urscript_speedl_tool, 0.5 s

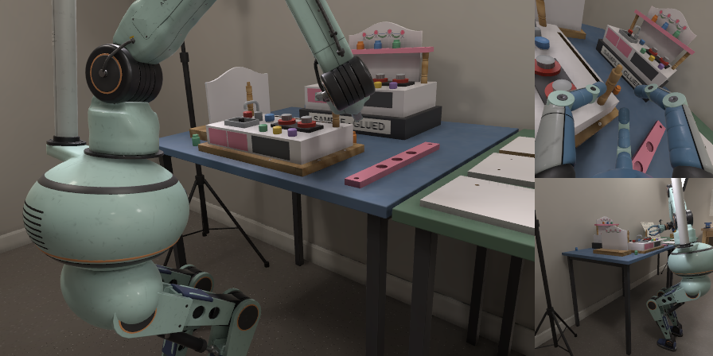R 175 150 971, 16 25 96, 98 4 -17, 43, tips 0 -37 147, 22 13 147, -22 13 147. Base. Camera 1060, -2 32 95, 100 7 0

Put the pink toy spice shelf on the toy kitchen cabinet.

speedl(in_tool([-0.053, 0.063, -0.013, -0.08, -0.61, 0.27]), a=5)
rq_move(118)
set_thumb([0.000, -0.012, 0.000])
set_index([0.008, 0.006, 0.000])
set_middle([-0.010, 0.006, 0.000])
set_base([0.000, 0.000, 0.000])
